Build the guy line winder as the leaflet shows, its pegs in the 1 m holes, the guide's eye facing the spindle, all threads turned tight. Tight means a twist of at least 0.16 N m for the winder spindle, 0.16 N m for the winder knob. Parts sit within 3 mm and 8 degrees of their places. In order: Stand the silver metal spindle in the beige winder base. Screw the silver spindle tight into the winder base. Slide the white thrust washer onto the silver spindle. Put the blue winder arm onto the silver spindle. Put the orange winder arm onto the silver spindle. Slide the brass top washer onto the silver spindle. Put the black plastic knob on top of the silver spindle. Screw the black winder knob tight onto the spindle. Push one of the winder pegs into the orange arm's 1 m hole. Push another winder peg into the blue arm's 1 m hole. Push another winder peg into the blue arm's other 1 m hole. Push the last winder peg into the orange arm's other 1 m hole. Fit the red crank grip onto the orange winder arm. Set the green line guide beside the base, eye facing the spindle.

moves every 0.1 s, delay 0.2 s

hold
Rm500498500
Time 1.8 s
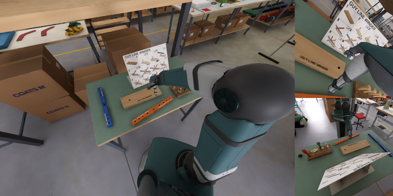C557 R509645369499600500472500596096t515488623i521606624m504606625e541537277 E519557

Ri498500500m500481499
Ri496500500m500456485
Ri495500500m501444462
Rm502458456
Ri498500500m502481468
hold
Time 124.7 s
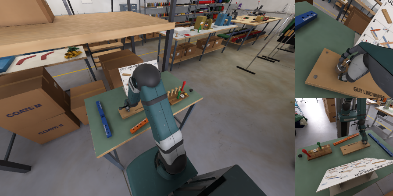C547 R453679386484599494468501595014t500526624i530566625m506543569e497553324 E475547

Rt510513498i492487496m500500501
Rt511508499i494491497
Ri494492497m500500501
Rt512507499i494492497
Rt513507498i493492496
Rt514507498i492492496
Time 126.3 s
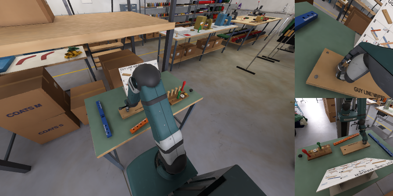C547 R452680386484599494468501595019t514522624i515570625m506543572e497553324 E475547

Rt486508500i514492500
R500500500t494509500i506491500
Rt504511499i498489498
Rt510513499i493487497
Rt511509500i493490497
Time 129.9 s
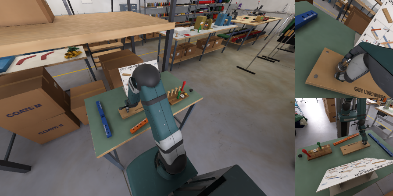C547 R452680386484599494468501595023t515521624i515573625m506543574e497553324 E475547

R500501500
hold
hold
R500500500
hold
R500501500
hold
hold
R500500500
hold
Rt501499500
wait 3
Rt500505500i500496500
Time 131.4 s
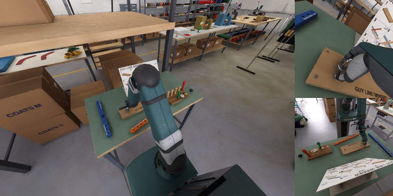C547 R452681386484599494468501595023t516520624i515573625m506543574e497554324 E475547

hold
Rt500505500
Rt500505500i500496500
hold
R500500500t499500500i499496500
Ri499499500
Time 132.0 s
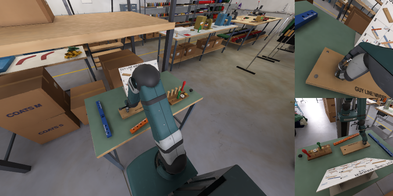C547 R452681386484599494468501595015t516525625i516568625m506543574e497553324 E475547

R500501500t500505499i501497499
Rt500511498i501493498m500500497
R500502500t501514496i502489497
Rm500500497
Rm500500497
Rt500512497m500500497
R500501500m500500497
Rm500500497
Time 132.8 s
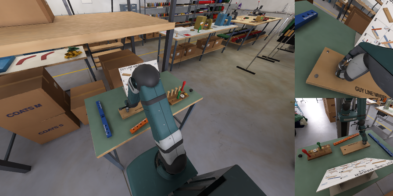C547 R452681386484599494468501595013t516527624i516566625m507544570e497554325 E475547

hold
Rm500500497
hold
R500502500
Rm500501498
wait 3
R500500500t501506498i501494498m500500501
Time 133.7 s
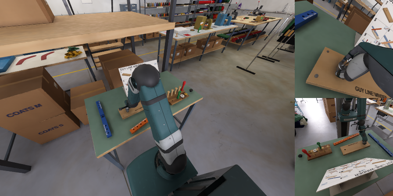C547 R452681386484599494468501595014t516527624i516567625m507545563e497554325 E475547

Rt500496500i500504500m500500503
Rt498495500i502505500
Rt492497500i507503500m500500503
Rt486502500i513498500
Rt483507500i515493500m500500502
Rt488509500i511492500
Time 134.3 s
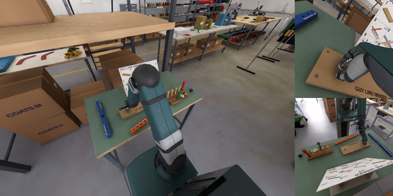C547 R452681386484599494468501595019t510524624i523570625m507545567e497553324 E475547

Rt496510499i503490499m500500502
Rt504513499i495488498
Rt508515498i492487497
Rt510510499i494491497
Rt510509499i494492497m500500501
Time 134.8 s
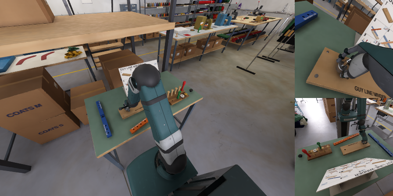C547 R452680386484599494468501595005t501532625i531559625m507545569e497553324 E475547

Rt511509498i493493497
Rt512509498i492493497
Rt514510497i492493496
Rt515510497i492492496
Rt516511497i493491496
Rt516512497i493490497
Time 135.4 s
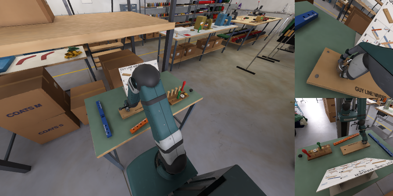C547 R452681385484599494468501595008t503530624i524562625m507544570e497553324 E475547

Rt515513497
Rt509499500i496502500
Rt506496500i497505500
Rt502495500i498505500
Rt495496500i504503500
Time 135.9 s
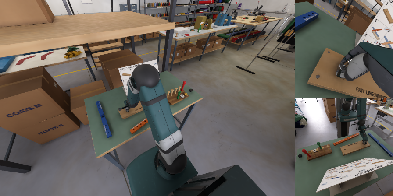C547 R451681385483598494468500595014t516527624i516567625m506545569e496554324 E475547

Rt488500500i512499500
R502500502t483505500i517495500
Rt484508500i515492500
Rt492510499i507491499
Rt501512499i498489498
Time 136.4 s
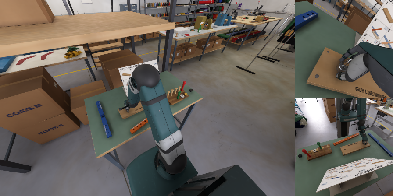C547 R452680386484598494468501595016t505525625i529568625m507544570e497553324 E475547

Rt507515498i492487497
Rt510511499i493490497
Ri494492497
Rt510510498i494493497
Rt511510498i493493497
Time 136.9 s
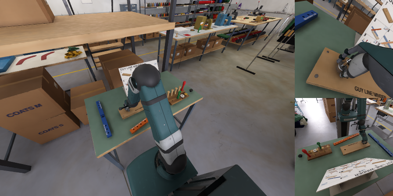C547 R452680386484599494468501595006t502531625i529559625m507545570e497553324 E475547

Rt513510497i493493496
Rt514510497i492493496
Rt516511496i493492496
Rt516511497i493491497
Rt515513497
Rt512499500i495502500
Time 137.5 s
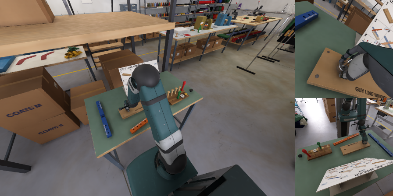C547 R452681385484599494468501595011t505528623i521564625m507545570e497553324 E475547

Rt511497501i496504500
Rt509495500i497505500
Rt500497500i501504500
Rt491499500i509501500
Rt484504500i515496500
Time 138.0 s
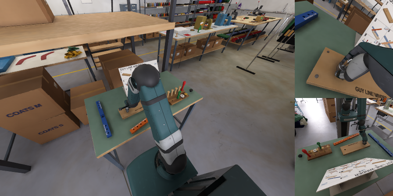C547 R452681385484599494468501595018t517524624i515570625m507545570e497554324 E475547

Rt483508500i517492500
Rt488509500i510491500
Rt497511499i501490498
Rt506513498i494488497
Rt509515497i492488496
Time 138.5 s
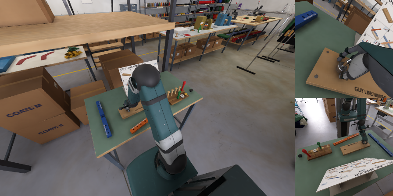C547 R452680386484599494468501595010t500529625i533563625m507545570e497553324 E475547

Rt510510499i494492498
Rt510509499i494492497
Rt512509498i494493497
Rt513509498i493493497
Rt514509497i492493496
Rt516510497i492492496
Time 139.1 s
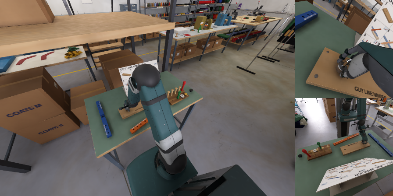C547 R452680386484599494468501595006t501531624i528560625m507545570e497553324 E475547

Rt517510497i492491496
Rt518511498i494490497
Rt515513497
Rt511510498i498492498
Rt511501500i499499499
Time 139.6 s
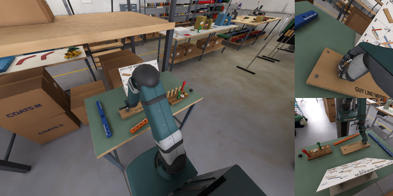C547 R452681385484599494468501595012t506528623i517565625m507545570e497553324 E475547

Rt510495501i498505500
Rt509495500
Rt503497500i499504500
Rt500498500i501502500
Rt499499500
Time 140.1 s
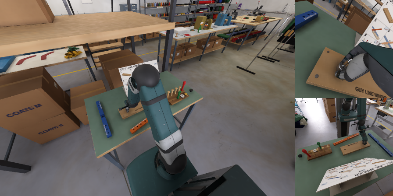C547 R452681385484599494468501595019t517523624i515570625m507545570e497554324 E475547

Rt500501500i499500500
Rt499500500i499500500m500500502
Rm500499504
Ri501500500
Rt499498500i501502500
hold
R500501500
hold
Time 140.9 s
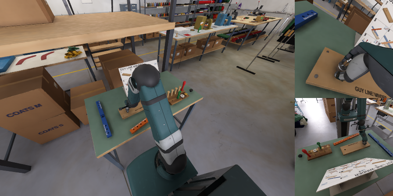C547 R452681386484599494468501595022t516521624i515573625m507544574e497554324 E475547

R500500500
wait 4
Rt499499501
Rt499501501
Rt500504500i500497500
Rt500506500
Rt500506500i500497501
Rt500505500i500497501
R500501500t500505499i500496500
Rt500501500i500494500
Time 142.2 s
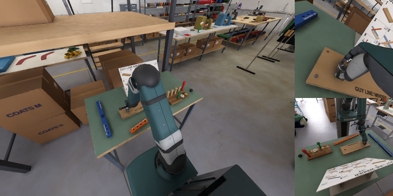C547 R452681386484599494468501595017t516525625i515571625m507544574e497554324 E475547

Ri500494500
Rt500502499i500498499
Rt500508498i500495498m500500499
Rt500512497i501491497m500500497
R500501500t500513497i501489497
R500502500m500500497
Rm500500497
